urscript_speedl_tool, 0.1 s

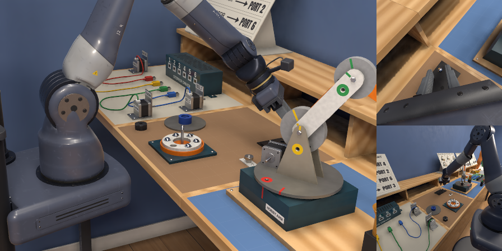R 275 485 1227, 65 75 -13, -20 0 -98, 30. Camera 573, 1 38 93, 100 -3 0

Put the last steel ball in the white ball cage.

speedl(in_tool([-0.028, -0.010, 0.142, -0.02, 0.00, 0.04]), a=5)
rq_move(185)
